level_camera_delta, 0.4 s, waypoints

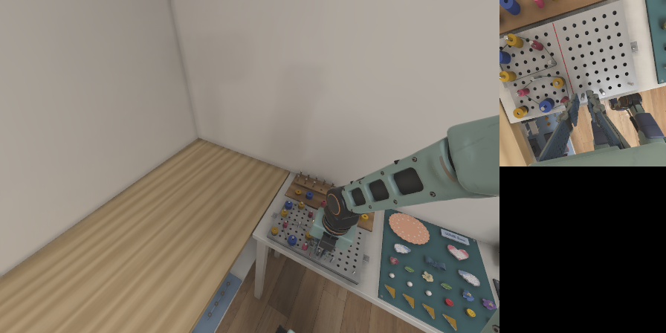R 219 601 280, 5 99 9, 86 0 -51, 20. Base. Camera 647, 0 66 75, 100 0 0

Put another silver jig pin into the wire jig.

R502481504 B500500500
